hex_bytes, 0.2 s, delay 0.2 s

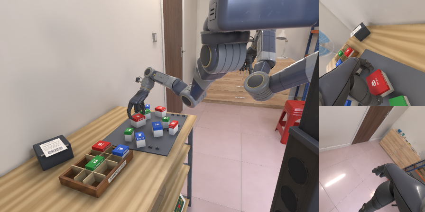R 464 201 972, 0 100 0, 2 0 100, 96, tips 15 -12 123, 21 106 124, 4 106 125, -13 107 122, -28 104 102. L -145 406 916, 0 100 0, 73 0 68, 73, tips 15 -2 124, 24 -91 126, 6 -90 126, -10 -40 66, -21 -39 60. Base. Camera 1259, -2 37 93, 100 5 0

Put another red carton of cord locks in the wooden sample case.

8008008008008008000008008008008008008008008008008008008008008008008017FF82A8008008006608027CE8007FF82C8007FF837800800800800800800800800800800
